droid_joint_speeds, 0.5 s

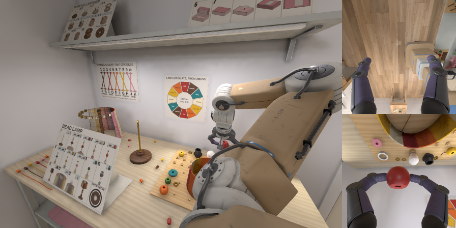R joints 50 143 -64 123 -70 -5 90, 28 -707 190, -8 -51 -86, 99 -15 0, 41, tips 0 -31 130, 0 27 131. L joints 140 28 -137 76 -84 44 -147, 435 362 254, 0 0 -100, 0 -100 0, 126, tips 0 75 146, 0 -74 147. Torso joints 438. Base. Head -69 19. Camera 59 -88 550, 34 -88 -33, -93 -36 0

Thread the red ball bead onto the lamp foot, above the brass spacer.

[-0.33, -0.11, 0.66, -0.25, -0.01, 0.37, -0.43, 0.79, 0.000, 0.000, 0.000, 0.000, 0.000, 0.000, 0.00, 0.00, 0.00, 0.00, 0.00, 0.00, 0.00, 0.00, 0.000, 0.000, 0.000, 0.000, 0.000, 0.000, 0.000, 0.000, 0.000, 0.000, 0.00, 0.00]
